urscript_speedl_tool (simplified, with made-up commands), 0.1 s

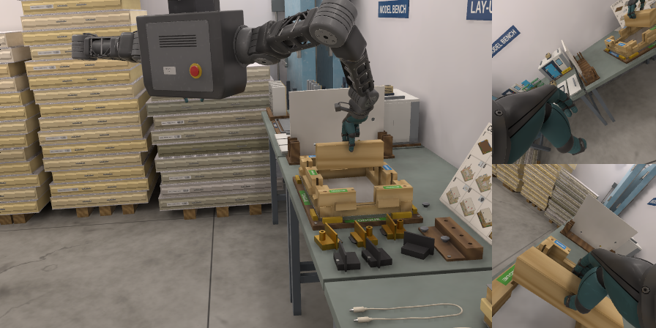R 331 462 1628, -1 100 0, -4 0 100, 32, tips 15 24 124, 23 71 125, 6 71 125, -10 42 56. L -253 360 2184, 0 100 0, -99 0 -16, 53, tips 15 -13 124, 23 -80 125, 6 -81 126, -10 -40 66. Base. Camera 657, -2 30 95, 100 6 0

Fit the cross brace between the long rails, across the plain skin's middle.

right: speedl(in_tool([0.001, -0.007, 0.013, -0.04, -0.02, 0.00]), a=5)
right: rq_move(211)
right: set_thumb([0.000, 0.000, 0.000])
right: set_index([0.000, 0.000, 0.000])
right: set_middle([0.000, 0.000, 0.000])
right: set_ring([0.000, 0.000, 0.000])
left: speedl(in_tool([0.000, 0.000, 0.000, 0.00, 0.00, 0.00]), a=5)
left: rq_move(116)
left: set_thumb([0.000, 0.000, 0.000])
left: set_index([0.000, 0.000, 0.000])
left: set_middle([0.000, 0.000, 0.000])
left: set_ring([0.000, 0.000, 0.000])
set_base([0.000, 0.000, 0.00])
